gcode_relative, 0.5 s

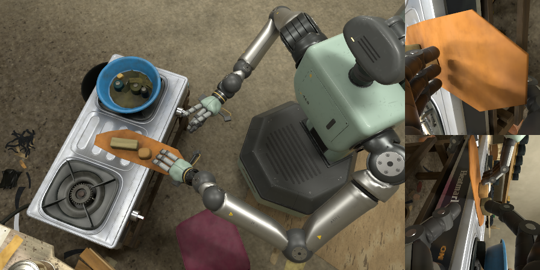R 476 -209 530, 90 38 -20, 19 8 98, 30, tips 0 -25 145, 23 102 130, 0 23 147, -23 102 129. L 616 -122 498, 34 -64 -69, -34 59 -73, 87, tips 0 57 145, 23 -48 147, 0 -48 147, -23 -48 146. Camera 665 235 1703, -17 -32 -93, -91 42 2

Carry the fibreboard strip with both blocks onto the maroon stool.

T1 G91 G1 X5.6 Y8.6 Z-1.6 A-0.5 B1.1 C0.0 S21.4
T1 M100 (thumb) 0.0 4.3 -0.9
T1 M100 (index) 0.0 -2.5 1.0
T1 M100 (middle) 0.0 -7.6 -2.0
T1 M100 (ring) 0.0 -2.0 2.0
T2 G91 G1 X9.5 Y-7.1 Z1.6 A-13.5 B-6.8 C-10.6 S50.1
T2 M100 (thumb) 0.0 -12.8 0.2
T2 M100 (index) 0.0 17.5 0.2
T2 M100 (middle) 0.0 17.5 0.2
T2 M100 (ring) 0.0 17.9 0.2
